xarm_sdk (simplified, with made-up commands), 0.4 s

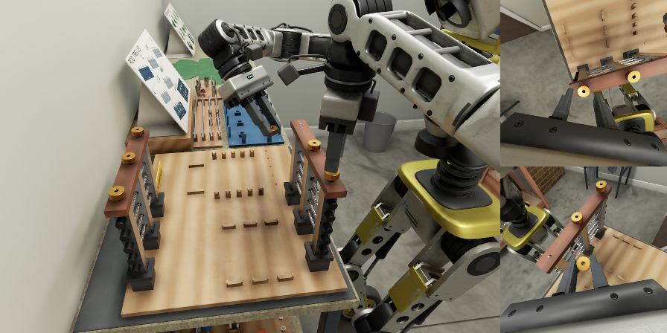R 423 -14 1100, -47 47 -74, 71 70 0, 24. L 350 166 1133, 0 0 -100, -49 -87 0, 38. Base. Camera 538 584 1419, -10 -82 -57, -99 12 -1
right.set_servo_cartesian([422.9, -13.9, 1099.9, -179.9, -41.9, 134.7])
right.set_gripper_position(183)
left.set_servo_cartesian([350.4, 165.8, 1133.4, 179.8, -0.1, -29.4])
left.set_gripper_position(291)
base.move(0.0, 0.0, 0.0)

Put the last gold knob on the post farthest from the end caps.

right.set_servo_cartesian([362.8, -40.0, 1122.5, -179.6, -42.1, 134.6])
right.set_gripper_position(0)
left.set_servo_cartesian([350.3, 166.0, 1133.2, 179.9, -0.1, -29.5])
